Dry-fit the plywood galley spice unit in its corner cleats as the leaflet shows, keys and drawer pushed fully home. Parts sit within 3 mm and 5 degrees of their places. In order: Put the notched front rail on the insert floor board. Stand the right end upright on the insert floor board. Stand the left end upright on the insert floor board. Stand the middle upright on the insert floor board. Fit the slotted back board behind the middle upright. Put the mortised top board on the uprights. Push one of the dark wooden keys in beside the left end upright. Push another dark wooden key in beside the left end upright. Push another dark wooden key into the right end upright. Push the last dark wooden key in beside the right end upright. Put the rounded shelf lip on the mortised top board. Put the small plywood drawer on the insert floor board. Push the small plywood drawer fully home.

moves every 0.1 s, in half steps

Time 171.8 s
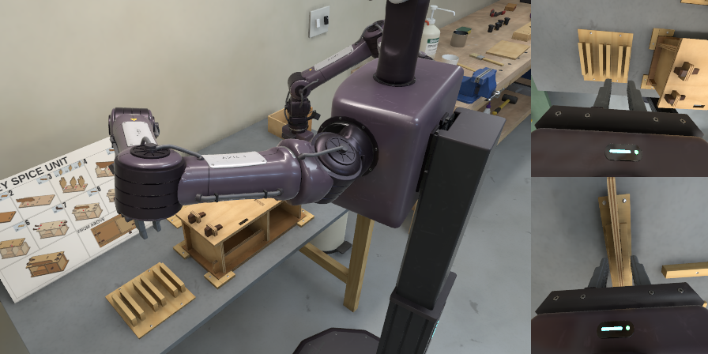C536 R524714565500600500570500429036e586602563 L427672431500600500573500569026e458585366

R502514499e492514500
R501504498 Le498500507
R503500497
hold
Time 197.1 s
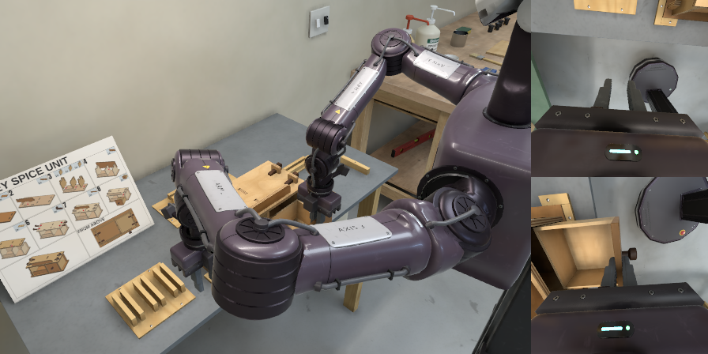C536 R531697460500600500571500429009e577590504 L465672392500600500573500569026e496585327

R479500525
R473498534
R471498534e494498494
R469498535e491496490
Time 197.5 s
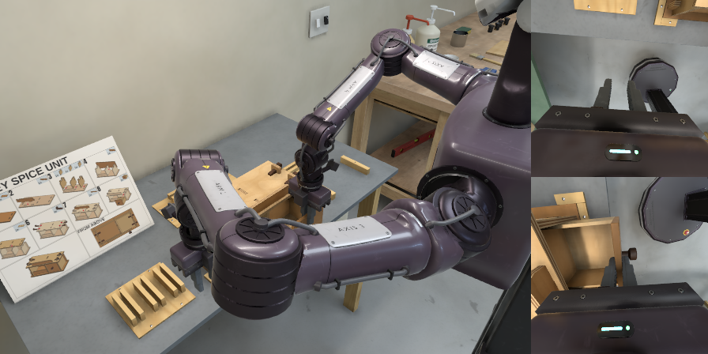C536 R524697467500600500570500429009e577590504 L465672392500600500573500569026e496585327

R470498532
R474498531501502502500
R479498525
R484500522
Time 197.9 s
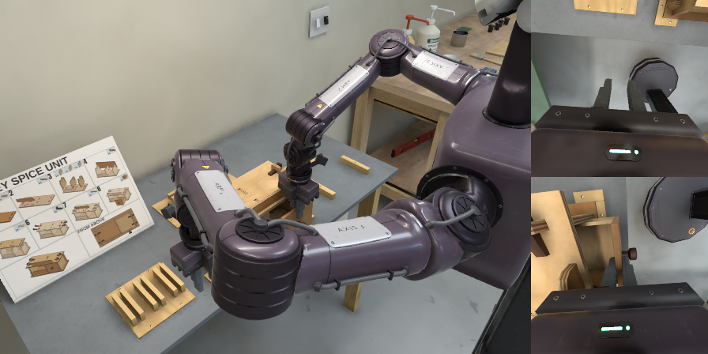C536 R518697473500600500570500429009e576590503 L465672392500600500573500569026e496585327

R488500516
R493500511
R497500505
hold
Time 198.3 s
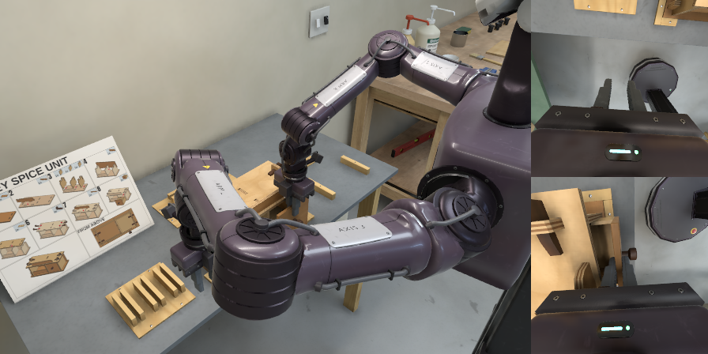C536 R516697475500600500570500429009e575590502 L465672392500600500573500569026e496585327

hold
R502498501
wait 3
R504498499500500500510
R504498499500500500508
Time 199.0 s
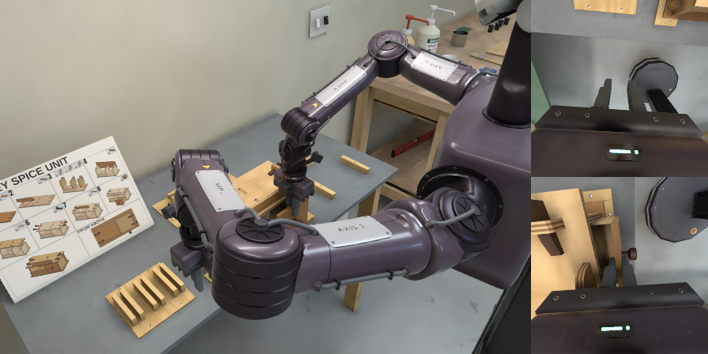C536 R516697476500600500570500428009e575590502 L465672392500600500573500569026e496585327

hold
hold
hold
R502500501
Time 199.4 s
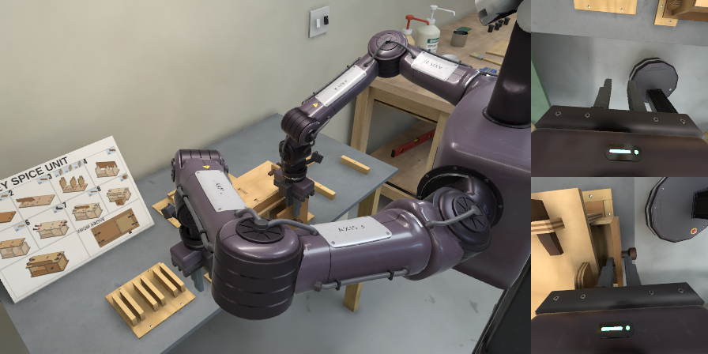C536 R516697475500600500570500428017e575590502 L465672392500600500573500569026e496585327

hold
hold
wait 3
R504490499
R504480499
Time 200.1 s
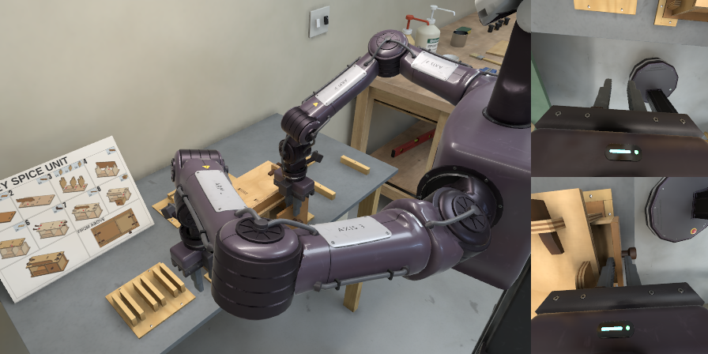C536 R516696475500600500570500429017e575590502 L465672392500600500573500569026e496585327

R504466499501500502500
R509458495503500503483
R524472482512500511500
R536492466521500521500
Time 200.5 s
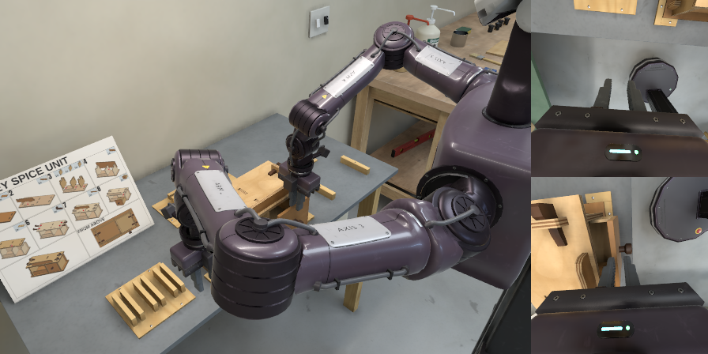C536 R519690472494600507570509429007e578586504 L465672392500600500573500569026e496585327

R541512462527500525500
R536526466529500527500e474502477
R523542478527500525500e463516467
R510554493522500523500e460534466
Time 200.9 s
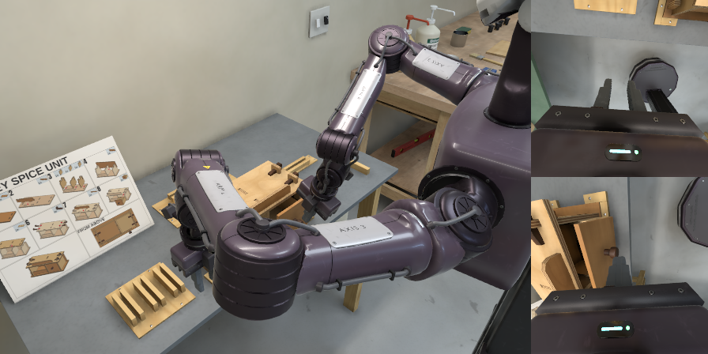C536 R524697466474593527565537434000e573586500 L465672392500600500573500569026e496585327

R502554501519500519500
R498542507515500516500
R493526511509500510500
R490510514
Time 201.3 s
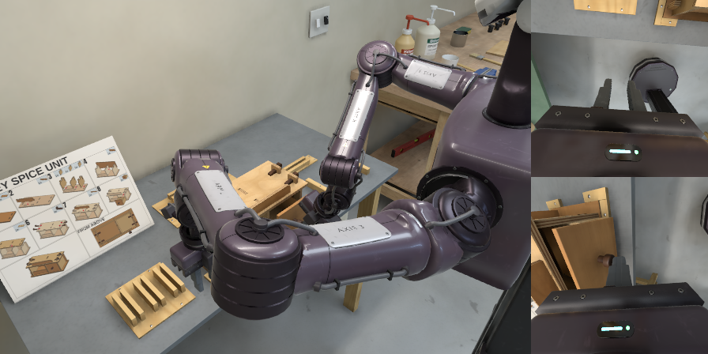C536 R523705468466587535561549438000e567594494 L465672392500600500573500569026e496585327

R487502519502498501500
R484498522
R480498523
R481498520
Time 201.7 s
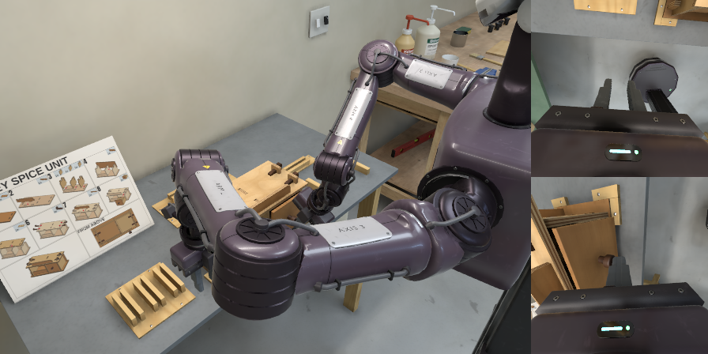C536 R518705473465587536561550439000e568594495 L465672392500600500573500569026e496585327

R485498519e512516517
R488498516e512518517
R493500512
R497500505
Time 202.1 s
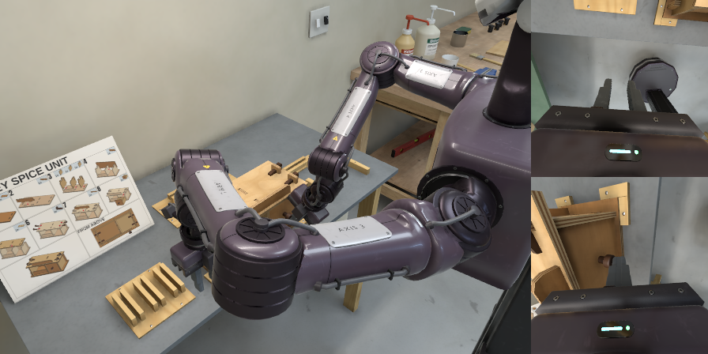C536 R516705475465587536561550439000e570596498 L465672392500600500573500569026e496585327

hold
R501498502
hold
hold
R509494495
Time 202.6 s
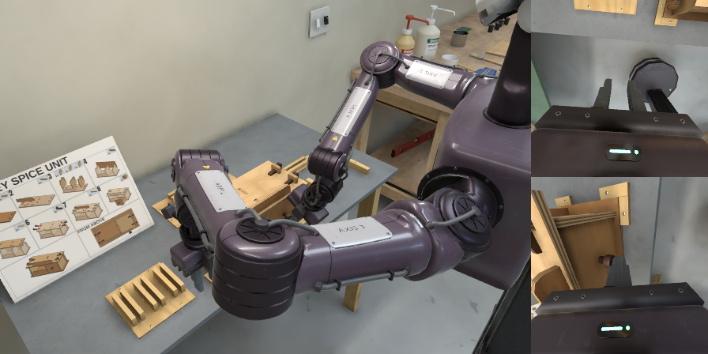C536 R516705475465587536561550439000e570596498 L465672392500600500573500569026e496585327

R517486486
R530476474
R540466467500500500540
R545450476500500500540
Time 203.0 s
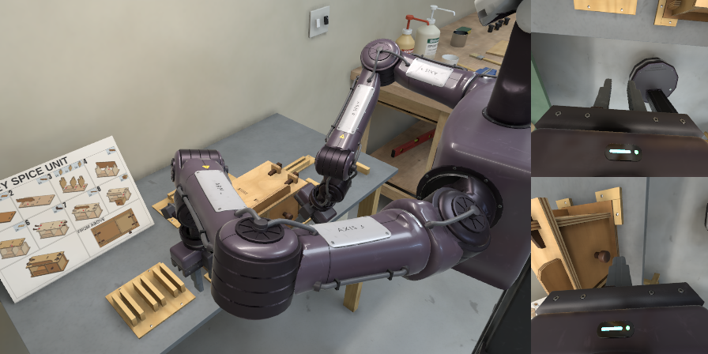C536 R521700470465587536561550439000e570594498 L465672392500600500573500569026e496585327

R543438491500500500540
R540434500500500500540e523454514
R535438506500500500540e524454511
R526454504500500500531e518462505
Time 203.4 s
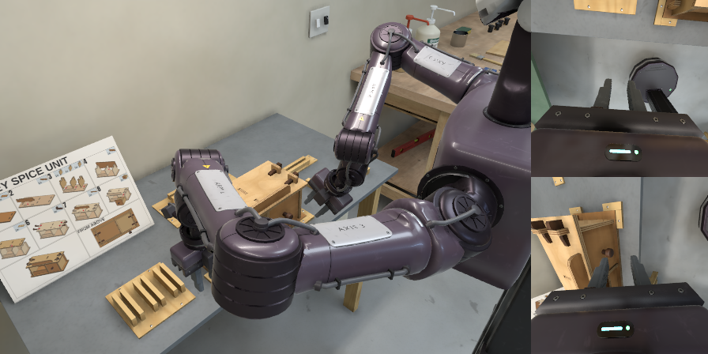C536 R529686470464586536561550439044e576584501 L465672392500600500573500569026e496584328

R518472503e510474497
Re503486495
hold
hold
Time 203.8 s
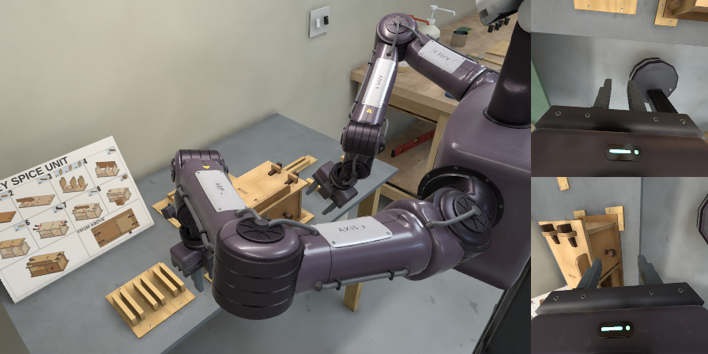C536 R531683470465587536561550439060e577580501 L465672392500600500573500569026e496585327

R502498501
hold
hold
hold
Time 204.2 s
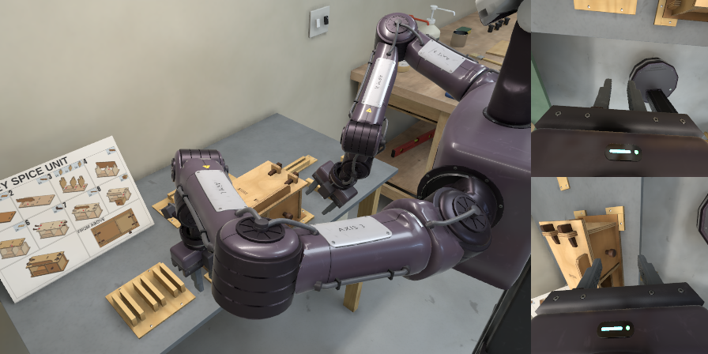C536 R531683470465587535561550439060e577580501 L465672392500600500573500569026e496585327

hold
hold
hold
hold
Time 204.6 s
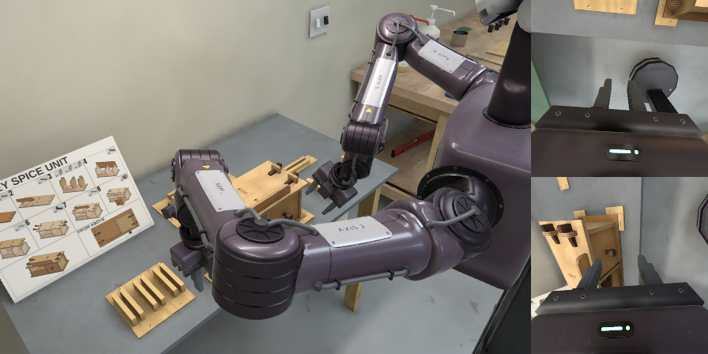C536 R531683470465587536561550439060e577580501 L465672392500600500573500569026e496585327

hold
hold
hold
hold
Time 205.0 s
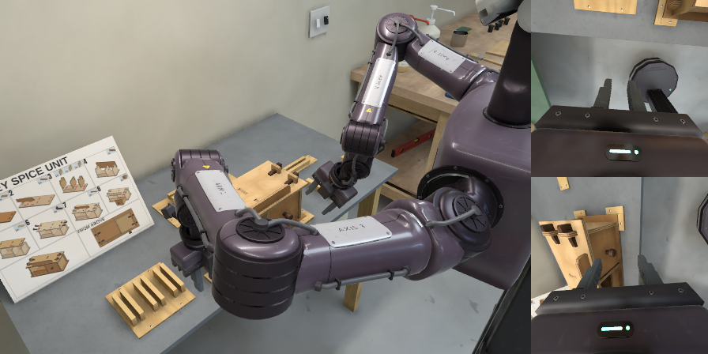C536 R531683470465587536561550439060e577580501 L465672392500600500573500569026e496585327

done
